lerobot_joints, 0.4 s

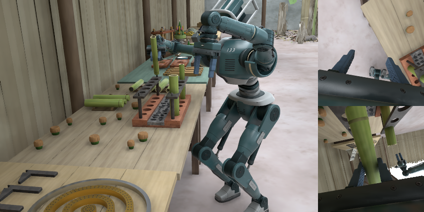R joints 111 89 -93 125 -56 39 -24, 432 -226 1045, 56 74 -37, -79 61 0, 31. L joints 124 37 -109 47 -72 99 10, 585 378 1074, 18 -1 -98, 3 -100 2, 77. Torso joints 260. Base. Camera 1429 1380 1350, -51 -81 -30, -84 54 -5
{"right_j1.pos": 110.9, "right_j2.pos": 89.2, "right_j3.pos": -92.7, "right_j4.pos": 125.1, "right_j5.pos": -56.2, "right_j6.pos": 39.4, "right_j7.pos": -23.8, "right_grip.pos": 28, "left_j1.pos": 123.8, "left_j2.pos": 37.4, "left_j3.pos": -109.3, "left_j4.pos": 46.9, "left_j5.pos": -72.5, "left_j6.pos": 99.4, "left_j7.pos": 9.6, "left_grip.pos": 70, "t1.pos": 260.2, "forward.pos": 0.0, "left.pos": 0.0, "turn_left.pos": 0.0}

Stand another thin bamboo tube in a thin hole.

{"right_j1.pos": 109.3, "right_j2.pos": 78.6, "right_j3.pos": -101.4, "right_j4.pos": 125.1, "right_j5.pos": -29.7, "right_j6.pos": 25.5, "right_j7.pos": -54.2, "right_grip.pos": 0, "left_j1.pos": 123.7, "left_j2.pos": 37.5, "left_j3.pos": -109.3, "left_j4.pos": 47.1, "left_j5.pos": -72.5, "left_j6.pos": 99.2, "left_j7.pos": 9.6, "left_grip.pos": 70, "t1.pos": 261.2, "forward.pos": 0.1, "left.pos": 0.2, "turn_left.pos": 0.0}
